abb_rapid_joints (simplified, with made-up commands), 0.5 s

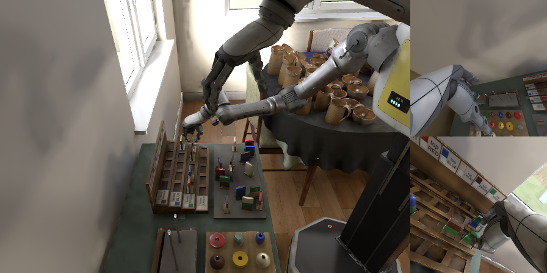R joints 6 33 1 93 10 -67 35, 586 -561 91, 3 -5 -100, 87 -49 5, 7, tips 16 33 134, 17 67 135, 7 47 75, -11 43 68. L joints 114 31 -72 71 -100 87 -115, 648 -89 599, 0 0 -100, -100 0 0, 104, tips 9 10 133, 25 -112 135, 6 -113 135, -11 -113 131. Torso joints 865. Base. Camera 898 336 888, -30 -71 -64, -91 41 -3
T_ROB_R: MoveAbsJ [6.5,33.4,1.0,93.1,10.1,-66.6,35.0], v10, fine, tool0;
T_ROB_R: g_MoveTo 7.5;
T_ROB_R: Set_thumb [15.7,33.2,134.2];
T_ROB_R: Set_index [17.5,67.3,135.2];
T_ROB_R: Set_middle [6.9,46.6,75.5];
T_ROB_R: Set_ring [-10.8,43.3,68.1];
T_ROB_L: MoveAbsJ [113.7,31.0,-72.1,71.0,-100.3,87.4,-115.4], v10, fine, tool0;
T_ROB_L: g_MoveTo 103.7;
T_ROB_L: Set_thumb [8.8,9.9,133.1];
T_ROB_L: Set_index [24.9,-112.5,134.8];
T_ROB_L: Set_middle [6.5,-112.6,135.3];
T_ROB_L: Set_ring [-11.4,-113.3,131.3];
Set_torso [865.4];
Set_base [0.0,0.0,0.0];

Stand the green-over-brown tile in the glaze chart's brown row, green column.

T_ROB_R: MoveAbsJ [4.6,45.8,-3.3,100.9,33.4,-63.3,10.5], v100, fine, tool0;
T_ROB_R: g_MoveTo 29.6;
T_ROB_R: Set_thumb [13.0,19.0,134.0];
T_ROB_R: Set_index [15.9,83.2,135.2];
T_ROB_R: Set_middle [7.0,46.3,78.5];
T_ROB_R: Set_ring [-10.8,43.3,71.1];
T_ROB_L: MoveAbsJ [113.6,31.1,-72.1,71.1,-100.3,87.4,-115.4], v10, fine, tool0;
Set_base [0.1,-0.1,0.0];
